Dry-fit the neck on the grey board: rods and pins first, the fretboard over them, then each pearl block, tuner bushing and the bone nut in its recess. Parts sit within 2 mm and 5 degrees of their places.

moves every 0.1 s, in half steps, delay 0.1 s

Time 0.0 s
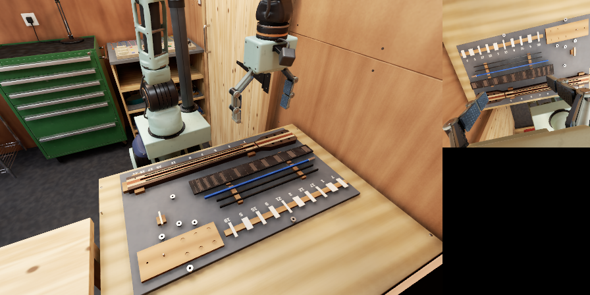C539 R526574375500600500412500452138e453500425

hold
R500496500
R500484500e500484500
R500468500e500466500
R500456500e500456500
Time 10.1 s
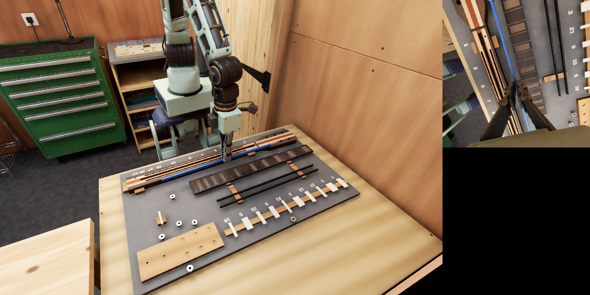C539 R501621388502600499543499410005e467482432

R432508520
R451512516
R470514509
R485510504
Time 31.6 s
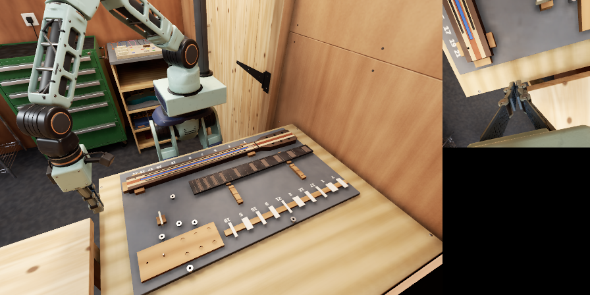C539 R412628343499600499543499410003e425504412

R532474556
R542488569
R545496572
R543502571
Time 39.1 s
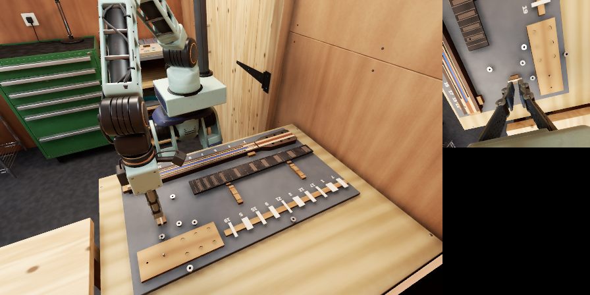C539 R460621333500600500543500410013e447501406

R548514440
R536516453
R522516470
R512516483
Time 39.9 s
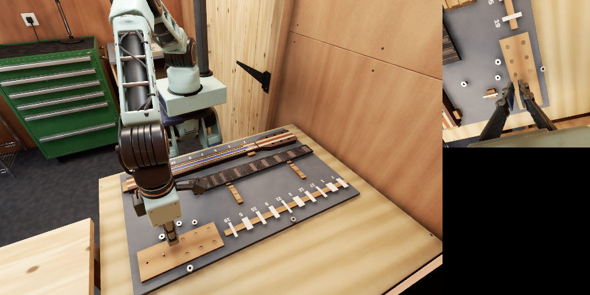C539 R470626320500600500543500410013e453514395

R487502479
R477504457
R477508457
R487510470
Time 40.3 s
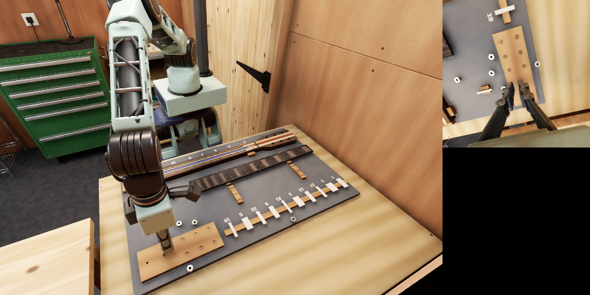C539 R467626314500600500543500410013e453518393

R493514486
R498518495
R500514500
R500508500
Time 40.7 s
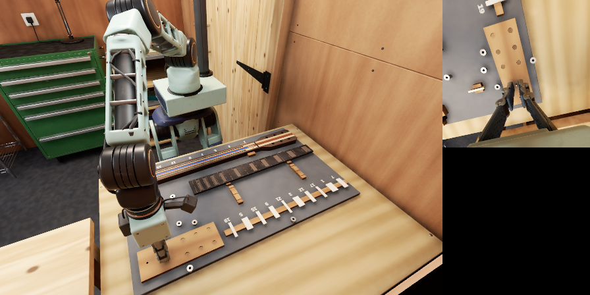C539 R466629311500600500543500410013e452523390

R500504500
hold
R500500500500500500487
hold
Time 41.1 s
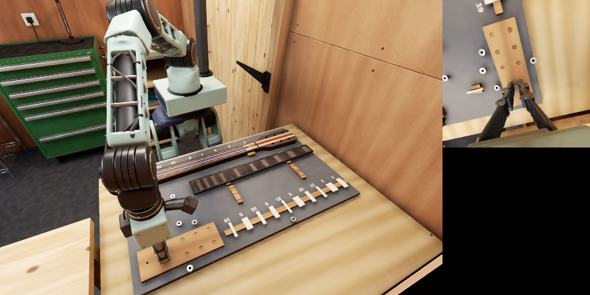C539 R466630311500600499543500410013e452523390

hold
hold
hold
hold
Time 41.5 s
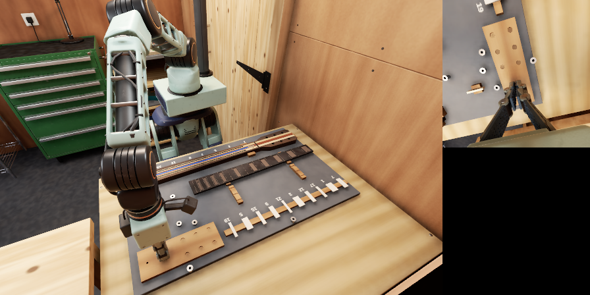C539 R466630311500600499543500410002e452523390

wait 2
R500488500
R503474503
R510462517
R521458536
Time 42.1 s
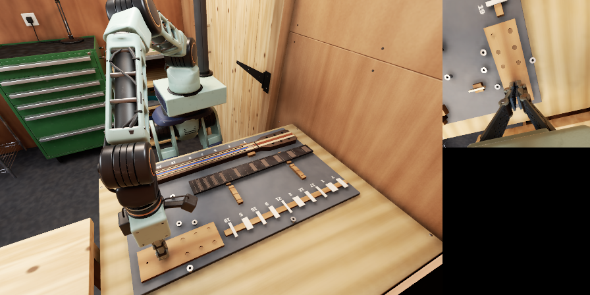C539 R466627312500600499543499410002e453521391

R538466558
R551478577
R555490588
R557494593
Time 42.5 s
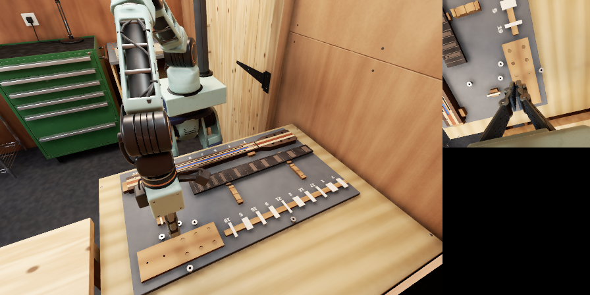C539 R474620323500600499543499410002e455509399

R559498594
R560500592
R560500592
R559500594
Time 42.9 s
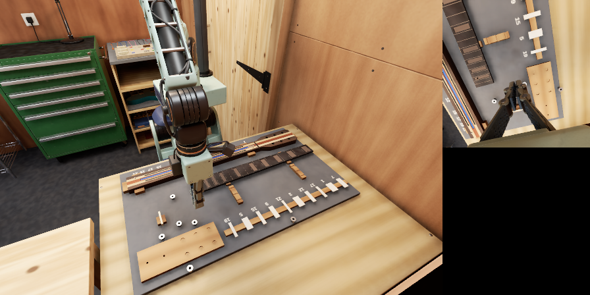C539 R486620343500600499543499410002e460497409

R557500593
R557500593
R560500592
R560500592
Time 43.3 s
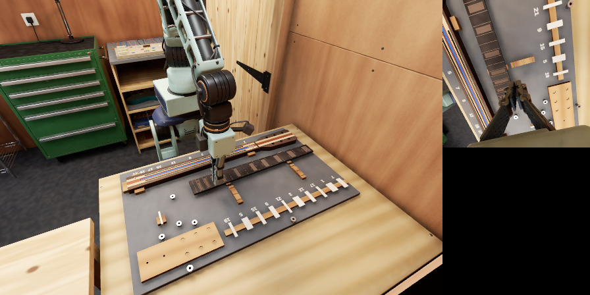C539 R499620364500600499543499410002e466490419

R559500594
R559500594
R559500594
R560500592
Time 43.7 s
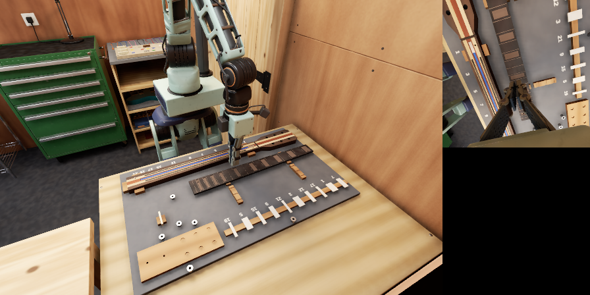C539 R512620384500600499543499410002e472485428

R555504588
R553508583501500498500
R545514570
R535518555
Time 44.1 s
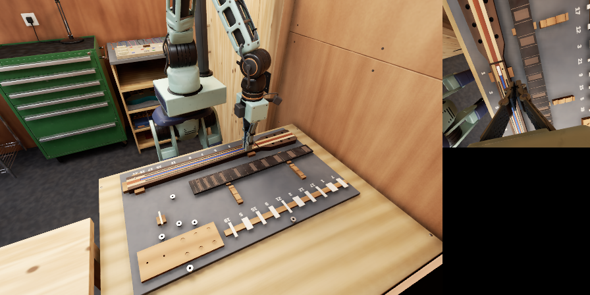C539 R524621403500600499543499410002e479483435

R520520533
R512518518
R504512506
hold
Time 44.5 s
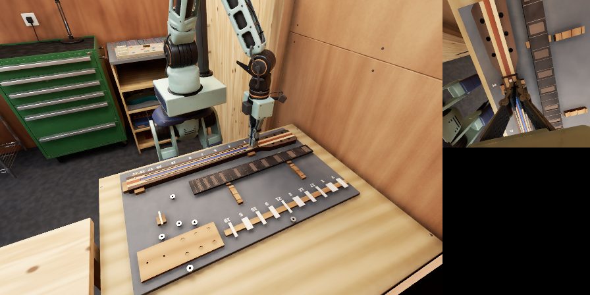C539 R530625412500600499543499410002e484484436

R500500500
hold
hold
R500504500
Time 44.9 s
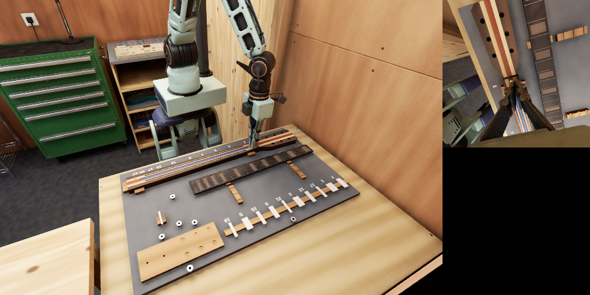C539 R530625412501600499543499410002e484484435

R500508500
R500510500
R500508500
R500506500
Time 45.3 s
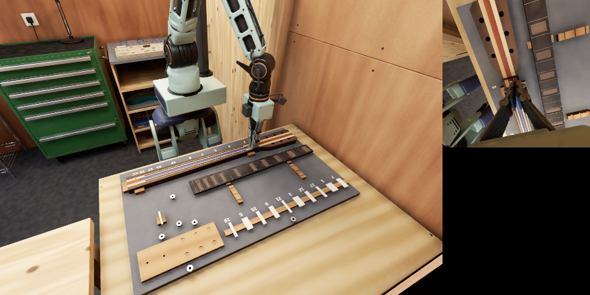C539 R530627412501600499543499410002e485484435

hold
R500506500
hold
hold
R500508500
R500510500
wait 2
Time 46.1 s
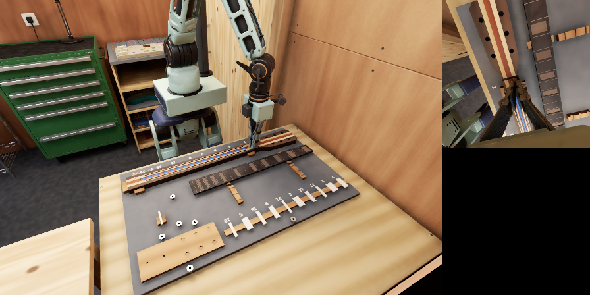C539 R530627412501600499543499410002e485485434

R500514500
R500518500
R500522500
R499524502
hold
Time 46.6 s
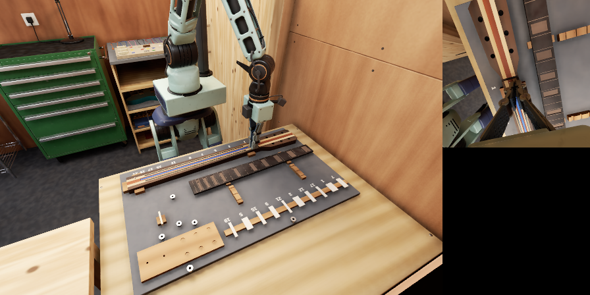C539 R530628412501600499543499410002e486485434

hold
R500510500
R500502500
hold
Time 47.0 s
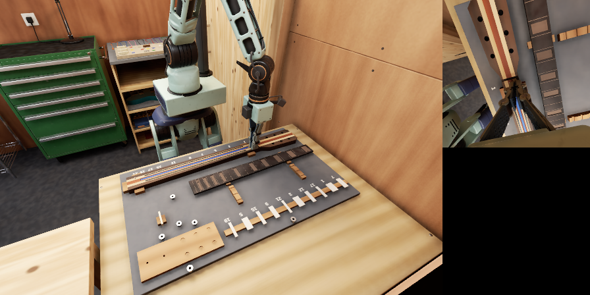C539 R530628412501600499543499410002e486485433

R500500500499500502510
R500500500500500500506
hold
hold
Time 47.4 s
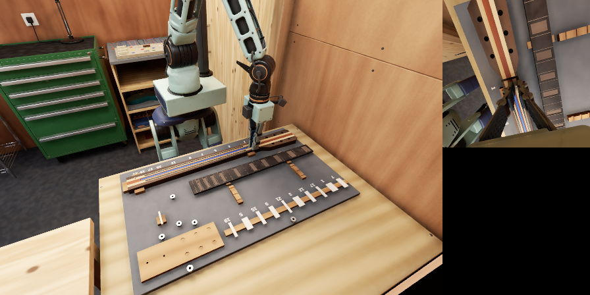C539 R530628412501600499543499410012e486485434

R499500502
R499492502
R500482500
R500480500
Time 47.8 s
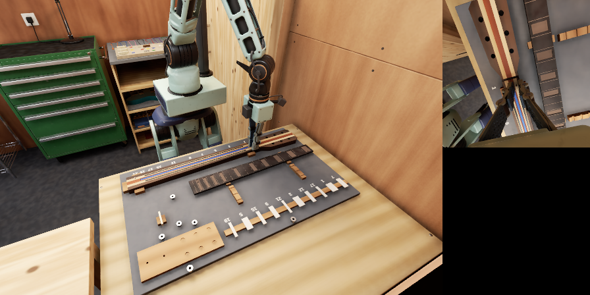C539 R530627412501600499543499410012e485485434

R500486500
hold
hold
R500500500499500502488
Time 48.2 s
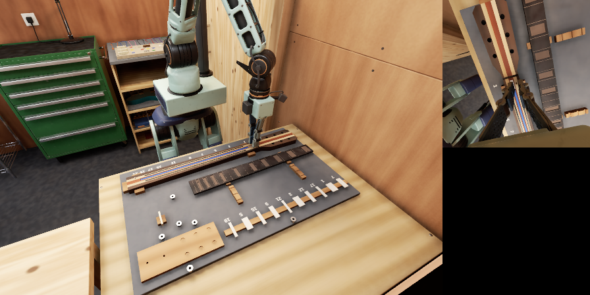C539 R530624412501600499543499410012e483483436

hold
R502500501500500500500
hold
R500502500
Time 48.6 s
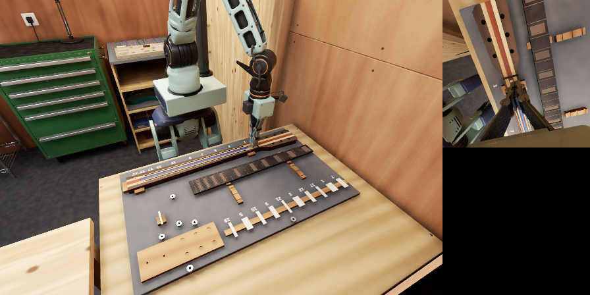C539 R530624412500600499543499410000e484483436

R500508500
R498514499
R500516500
R500514500
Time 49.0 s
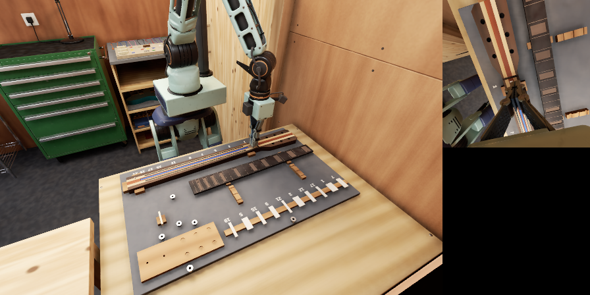C539 R530626412500600499543499410000e485484435

R500512500
R500514500
R500520500
R498524499
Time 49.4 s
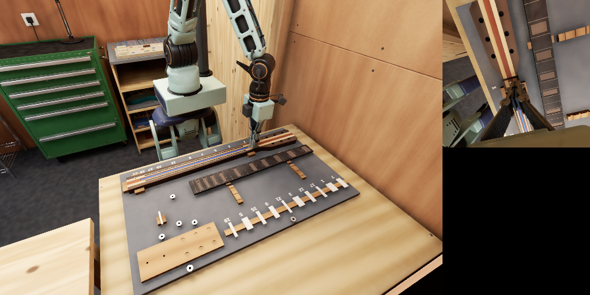C539 R530627412501600499543499410000e486485434

R498526499
R498530499
hold
hold
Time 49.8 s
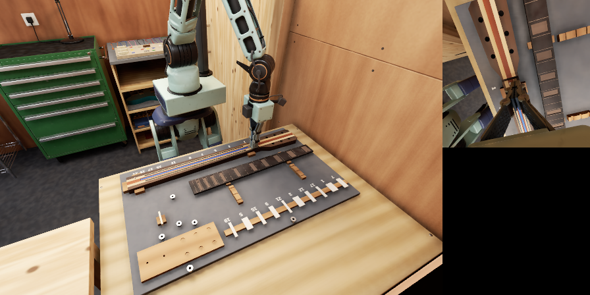C539 R530628412501600498544498410000e486485434

R500514500
R500500500
R500486500
R500474496500500500540
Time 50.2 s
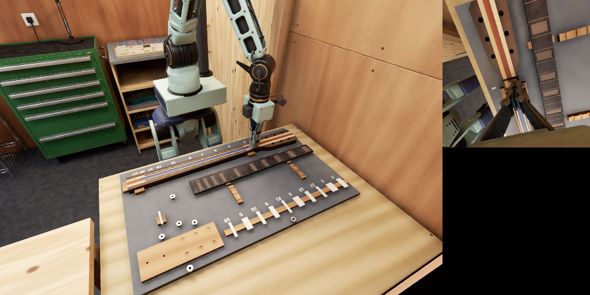C539 R530628412500600499543499410000e486485434

R500472476500500500540
R498480449500500500540
R498490425500502500540
R496500415500500500540
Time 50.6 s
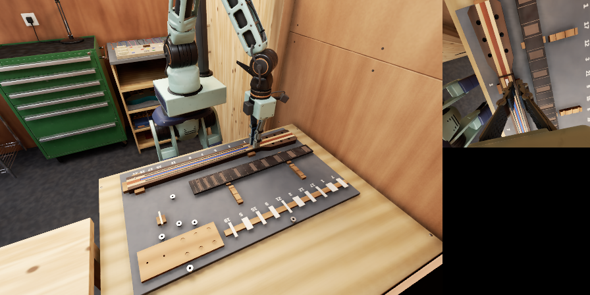C539 R530622407500600499543499410017e482484434

R497510422500500500532
R499518438
R499520462
R498520484
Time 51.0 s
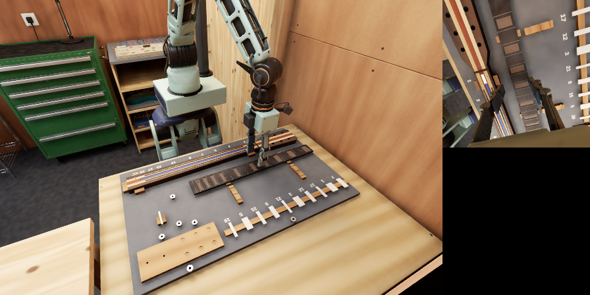C539 R530624391500600500543500410062e482489425

hold
R500504500
hold
hold
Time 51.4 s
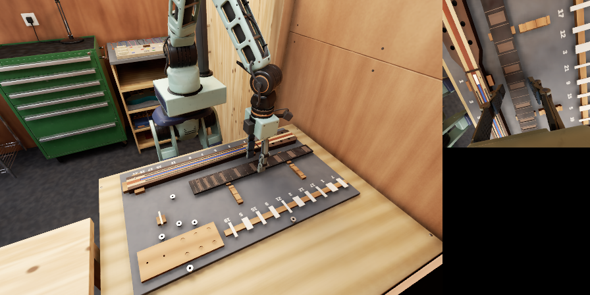C539 R529627389500600499543499410062e483490423

R500506500
R500514500
R500518500
R500516500
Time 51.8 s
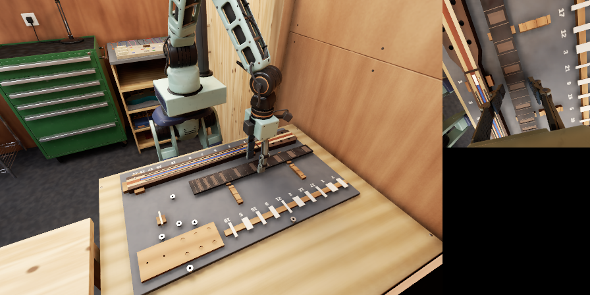C539 R530628389500600499543499410062e484491422

R500510500
hold
hold
hold
